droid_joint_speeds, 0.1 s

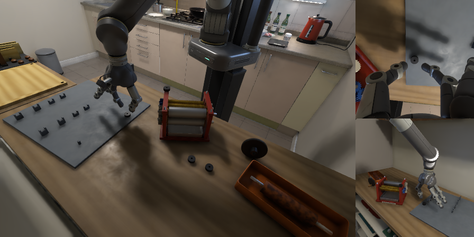R joints -40 42 -36 102 19 54 34, 597 118 69, 0 0 -100, 48 -88 0, 34, tips 0 -30 176, 30 125 157, 0 27 178, -30 125 156. Torso joints 791. Base. Camera 745 682 480, -45 -62 -65, -84 54 7

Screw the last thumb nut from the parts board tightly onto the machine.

[0.02, 0.05, 0.03, 0.00, 0.05, -0.06, -0.01, 0.77, 0.000, 0.000, 0.000, 0.000, 0.000, 0.000, 0.000, 0.000, 0.000, 0.000, 0.000, 0.000, -0.001, 0.000, 0.000, 0.00]
